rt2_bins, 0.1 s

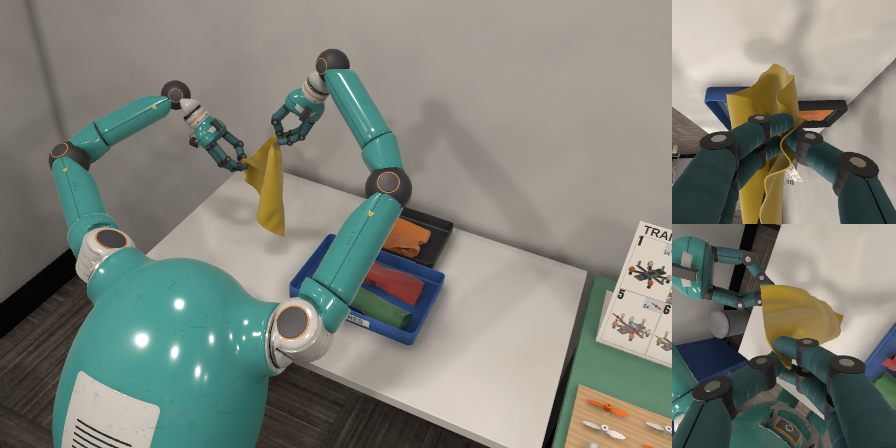R 516 33 348, -4 49 -87, 42 -78 -46, 0, tips 0 -4 144, 12 1 147, -12 -1 146. L 537 167 212, 9 -70 -70, 99 2 11, 0, tips 0 7 146, 12 -1 145, -12 -5 148. Base. Camera -632 -590 1163, 71 29 -64, 42 -91 5

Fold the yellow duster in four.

0 126 128 126 125 120 138 255 128 128 128 128 128 128 128 128 128 125 132 131 135 126 130 254 128 128 128 128 128 128 128 128 128 128 128 128
